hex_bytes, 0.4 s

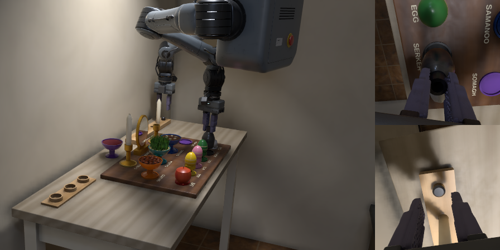R -82 547 2040, 0 100 0, 95 0 -31, 38. L 122 511 1620, 0 100 0, -83 0 55, 23. Base. Camera 634, 2 30 95, 100 -7 0

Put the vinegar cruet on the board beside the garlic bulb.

8008008008008008009807FF802847800800800CFB800800800
